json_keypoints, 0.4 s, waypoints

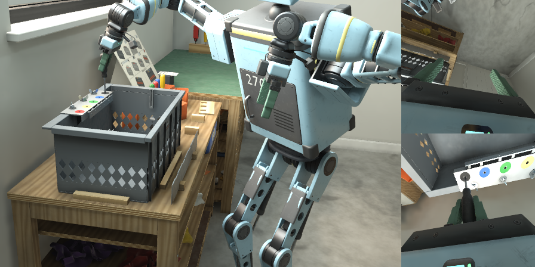R 470 -501 341, 25 -25 -94, 70 71 0, 25. L 367 249 383, 16 -13 -98, 62 78 0, 110. Base. Camera 1143 991 703, -57 -74 -36, -80 60 5
{"right": {"points": [440.3, -471.0, 453.7, 454.1, -516.5, 341.2, 485.5, -484.5, 341.1]}, "left": {"points": [347.8, 264.5, 500.5, 407.7, 300.1, 383.1, 326.7, 198.4, 382.9]}, "base": [0.0, 0.0, 0.000]}

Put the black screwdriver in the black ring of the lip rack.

{"right": {"points": [441.0, -470.9, 411.9, 459.5, -512.1, 299.6, 482.0, -489.2, 299.5]}, "left": {"points": [347.9, 264.3, 500.5, 407.9, 299.9, 383.1, 326.9, 198.2, 382.9]}, "base": [0.1, 0.1, 0.000]}
